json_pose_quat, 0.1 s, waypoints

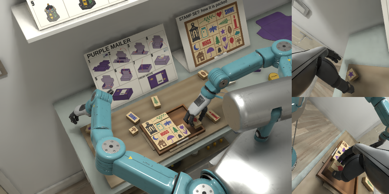R 414 -59 85, 0 0 -100, 12 99 0, 27, tips 15 26 124, 21 67 125, 4 68 125. L 702 320 94, 0 0 -100, -78 -63 0, 87, tips 15 4 124, 21 -98 125, 4 -98 125. Base. Camera -128 547 1182, 55 -36 -76, -60 -80 -5
{"right": {"position": [0.414, -0.059, 0.085], "rotation": [0.002, -0.061, -0.998, 0.000], "gripper": 0.027, "thumb": [0.015, 0.026, 0.124], "index": [0.021, 0.067, 0.125], "middle": [0.004, 0.068, 0.125]}, "left": {"position": [0.702, 0.320, 0.094], "rotation": [0.001, -0.902, 0.432, 0.002], "gripper": 0.087, "thumb": [0.015, 0.004, 0.124], "index": [0.021, -0.098, 0.125], "middle": [0.004, -0.098, 0.125]}, "base": [0.000, 0.000, 0.000]}

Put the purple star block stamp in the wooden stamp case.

{"right": {"position": [0.414, -0.059, 0.077], "rotation": [0.002, -0.064, -0.998, 0.001], "gripper": 0.013, "thumb": [0.016, 0.036, 0.122], "index": [0.021, 0.062, 0.124], "middle": [0.004, 0.065, 0.124]}, "left": {"position": [0.702, 0.320, 0.079], "gripper": 0.082, "thumb": [0.015, -0.001, 0.124], "index": [0.021, -0.093, 0.125], "middle": [0.004, -0.093, 0.125]}, "base": [0.000, 0.001, 0.000]}
